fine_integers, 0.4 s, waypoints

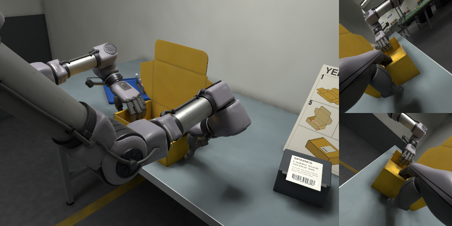R 558 -123 834, 2 24 -97, 4 97 24, 41, tips 15 18 125, 23 75 125, 5 75 125, -13 75 122, -34 76 110. L 558 123 833, 1 -24 -97, -4 97 -24, 41, tips 15 -19 124, 23 -75 125, 5 -75 125, -13 -76 122, -34 -76 109. Base. Camera 32 -557 1317, 65 60 -47, 69 -72 4
55753,-12331,83427,694,31078,3750,4144,1525,1839,12455,2303,7511,12514,500,7455,12479,-1331,7537,12175,-3407,7571,10968,55837,12343,83322,-586,31083,-3787,4143,1472,-1866,12412,2303,-7508,12489,500,-7511,12537,-1333,-7557,12184,-3413,-7598,10945,0,0,0

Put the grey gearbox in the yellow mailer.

55038,-13291,89976,959,31004,4344,4100,1457,1899,12375,2274,7502,12440,500,7518,12474,-1346,7496,12178,-3419,7526,10966,55002,13280,89985,-1010,31020,-4317,4124,1472,-1876,12436,2276,-7513,12486,500,-7501,12544,-1337,-7603,12179,-3436,-7604,10947,-7,7,1
